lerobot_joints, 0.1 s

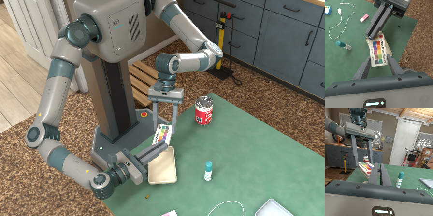R joints 31 53 -28 79 -33 74 -87, 616 -301 153, 14 99 0, 99 -14 -1, 9. L joints 68 -6 -65 95 -124 96 26, 557 -229 138, 21 -35 -91, -87 -50 0, 59. Torso joints 663. Camera 1122 -782 1019, -51 50 -70, 73 68 -6
{"right_j1.pos": 31.5, "right_j2.pos": 52.6, "right_j3.pos": -28.0, "right_j4.pos": 79.1, "right_j5.pos": -33.3, "right_j6.pos": 74.3, "right_j7.pos": -87.3, "right_grip.pos": 7, "left_j1.pos": 68.1, "left_j2.pos": -5.5, "left_j3.pos": -64.7, "left_j4.pos": 94.8, "left_j5.pos": -124.3, "left_j6.pos": 96.0, "left_j7.pos": 26.3, "left_grip.pos": 46, "t1.pos": 662.5}

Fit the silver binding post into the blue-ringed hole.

{"right_j1.pos": 31.2, "right_j2.pos": 52.4, "right_j3.pos": -28.0, "right_j4.pos": 78.7, "right_j5.pos": -33.4, "right_j6.pos": 74.4, "right_j7.pos": -87.8, "right_grip.pos": 0, "left_j1.pos": 68.1, "left_j2.pos": -5.5, "left_j3.pos": -64.6, "left_j4.pos": 94.9, "left_j5.pos": -124.3, "left_j6.pos": 96.0, "left_j7.pos": 26.4, "left_grip.pos": 39, "t1.pos": 662.5}
